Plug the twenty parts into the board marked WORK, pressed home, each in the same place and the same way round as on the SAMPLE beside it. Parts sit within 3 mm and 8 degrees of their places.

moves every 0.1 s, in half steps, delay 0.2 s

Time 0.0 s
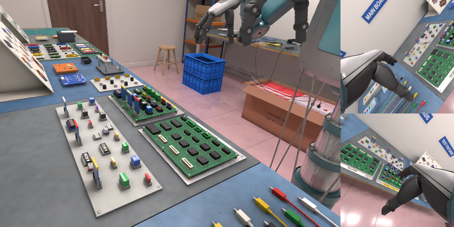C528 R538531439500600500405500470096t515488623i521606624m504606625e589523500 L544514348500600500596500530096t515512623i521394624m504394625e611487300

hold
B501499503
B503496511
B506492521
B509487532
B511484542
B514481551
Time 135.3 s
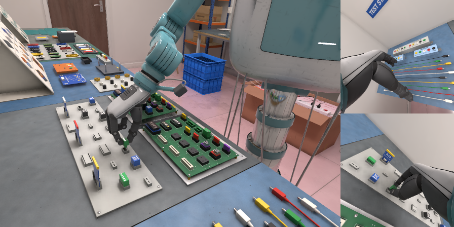C528 R475581364497600499413497451000t515535624i516557626m506544567e497528450 L575514302500600500540500592096t515512623i521394624m504394625e655487321

R510496503
R526488512t502513497m500501498
R549482526
R571478537
R587478543
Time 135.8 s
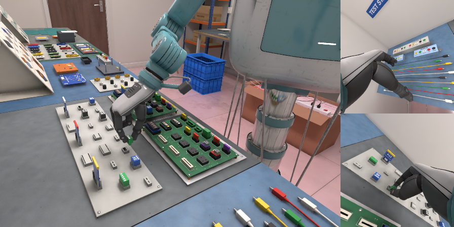C528 R478579365497600499413497451001t515535625i516556625m506545563e498528451 L575514301500600500540500592096t515512623i521394624m504394625e655487321

R594478546
R596480548499500502500
R596486548e538510532
R593494548e541510529
R590504545502502501500e548510527
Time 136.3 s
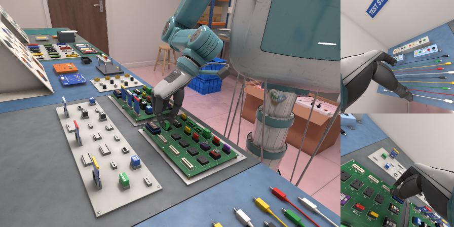C528 R502573377496600498413496451001t516535625i516556625m506545563e506530461 L575514302500600500540500592096t515512623i521394624m504394625e655487321

R580512539e545508525
R561520531
R537526518500500500500
R516528509
R503522503
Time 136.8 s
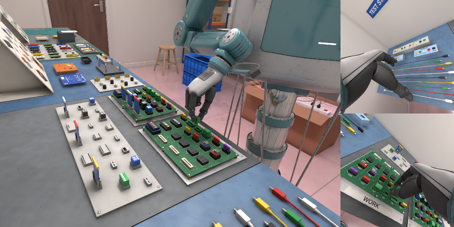C528 R522576388495600498413495452001t516535625i516556625m506545563e517532468 L575514302500600500540500592096t515512623i521394624m504394625e655487321

R500510500
hold
hold
R498500499
hold
hold
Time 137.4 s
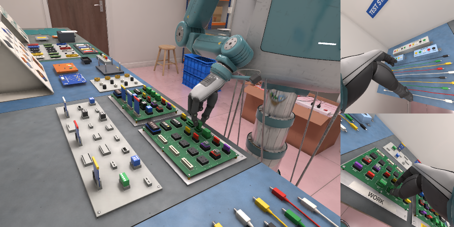C528 R524579388495600498413495452001t516535625i516556625m506545563e519532469 L575514302500600500540500592096t515512623i521394624m504394625e655487321

R498500499
hold
hold
hold
R500500500501500498500
R500502500503498497500
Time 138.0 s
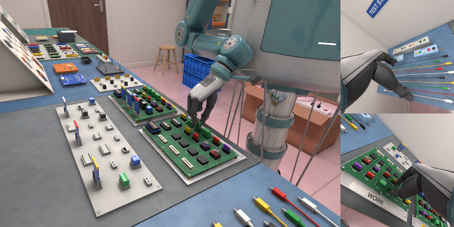C528 R523579388495600498413495452001t516535625i516556625m506545563e518532469 L575514302500600500540500592096t515512623i521394624m504394625e655487321

R500504500503498497500
R500504500
R500504500
R500506500
R500506500
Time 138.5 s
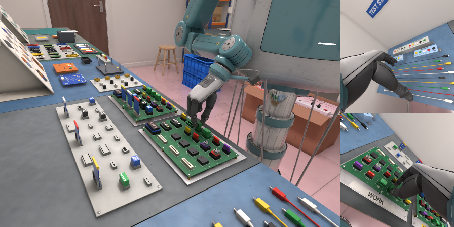C528 R523580388497600500413497451001t516535625i516556625m506545563e518532469 L575514302500600500540500592096t515512623i521394624m504394625e655487321

hold
hold
R500500500
R500496500
R500496500
R500496500
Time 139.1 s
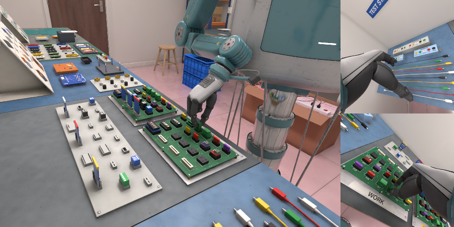C528 R523580388497600499413497451001t516534625i516556625m506545563e518532469 L575514302500600500540500592096t515512623i521394624m504394625e655487321

R500496500
R500498500
hold
hold
hold
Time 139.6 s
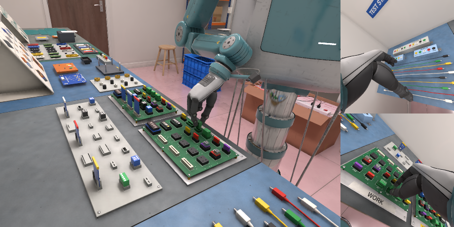C528 R523579388497600500413497451001t516534625i516556625m506545563e518532469 L575514302500600500540500592096t515512623i521394624m504394625e655487321

hold
R502500501t502514495i502489496
hold
R502500501
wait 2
R500502500500498500500
R500504500502494501500
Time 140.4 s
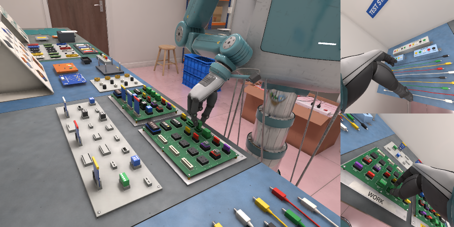C528 R523579388497600500413497451001t516535625i516557625m506545563e518532469 L575514302500600500540500592096t515512623i521394624m504394625e655487321

R499504502
R500504500500498500500
R500506500
R500506500
R500504500
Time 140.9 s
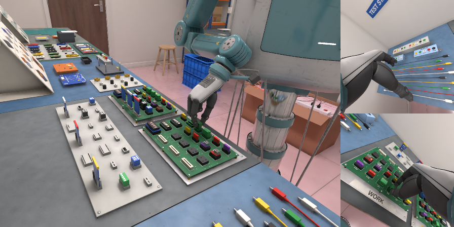C528 R523580388497600500415497448001t516535625i516557625m506545563e518532469 L575514302500600500540500592096t515512623i521394624m504394625e655487321

R500502500
hold
hold
Rt502520493i503480492m500500501
R500502500t504530486i506471485
R500506500t504532485i507469483
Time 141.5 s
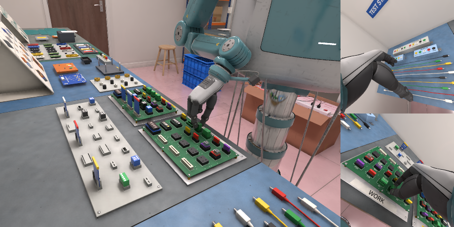C528 R523581388497600500414497448001t516535625i516557625m506545563e518532469 L575514302500600500540500592096t515512623i521394624m504394625e655487321

R502508501
R500512503m500500499
R502516504
R502520504
R502524504
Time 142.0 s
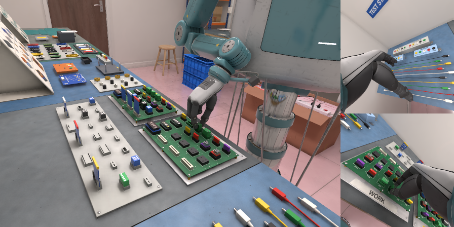C528 R523582388497600499414497448000t516536624i516556625m506545563e518532469 L575513302500600500540500592096t515512623i521394624m504394625e655487321

R503528505
R503532505
hold
hold
R502520504
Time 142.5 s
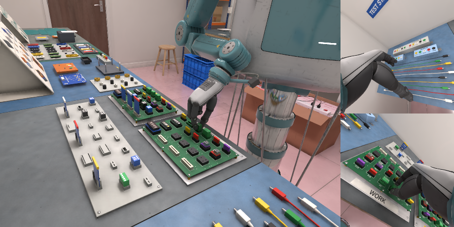C528 R524583388496600498414496448000t516536624i516556625m506545563e518532470 L576513302500600500540500592096t515512623i521394624m504394625e655487321

R502512504e494500498
R500506503
R499500502
R499500502
hold
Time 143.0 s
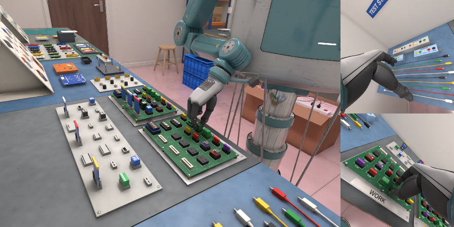C528 R524582388497600499415497448000t516536624i516556625m506545563e517532469 L575514301500600500540500592096t515512623i521394624m504394625e655487321

hold
R500500500t501517494i503484494
R500498500t499500500i500499500
Rt500499500i500501500
R500496500t500498500i499501500
R500482500t500499499i499501499
R498466499t500498499i500502499
R491462489t500494499i500506499m500499504
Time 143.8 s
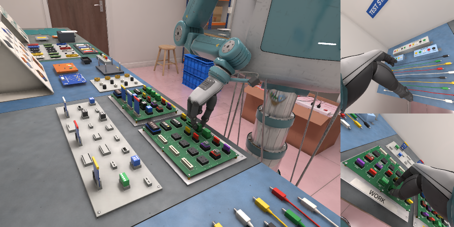C528 R523582388497600500414497448003t516533625i516558626m506545563e517532469 L575514302500600500540500592096t515512623i521394624m504394625e655487321

R481466476t500495500
R467472461i499505501m500499508
R458478448m500500505e476508454
R447486433t500500501m500500504e474508441
R436492421498502499500m500500502e475506434
